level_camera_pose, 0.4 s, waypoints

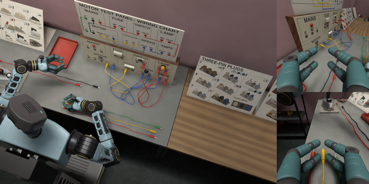R -405 1640 619, -86 42 28, 31 0 95, 7, tips 18 -13 129, 19 11 129, -19 12 129, -19 -12 129. L -417 1473 800, 92 29 26, 28 0 -96, 23, tips 19 19 131, 19 -20 131, -19 -19 131, -19 19 131. Base. Camera 1682, 2 92 39, 100 -2 0
R399910405414542528531500595007t500500500i500500500m500500500r500500500 L396868450592529526528500404023t500500500i500500500m500500500r500500500 B500500500

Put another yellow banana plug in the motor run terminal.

R399914405414542528531500595017t500496502i500506502m500505502r500494503 L395868450591530527529500404022
